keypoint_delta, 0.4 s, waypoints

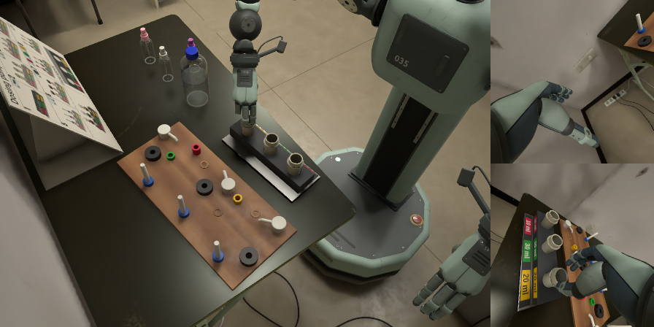R 19 716 627, 1 100 0, -3 0 -100, 32, tips 13 17 104, 20 61 105, 5 61 106, -8 34 53. L 310 612 194, 0 100 0, 73 0 69, 81, tips 13 10 103, 18 -89 104, 3 -89 105, -11 -90 102. Base. Camera 827, 1 83 56, 100 -1 0

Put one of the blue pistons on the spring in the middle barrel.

R497492495499501495500501504t500501500i500501500m500500499r500500502 L500500500500500500500500500 B500500500
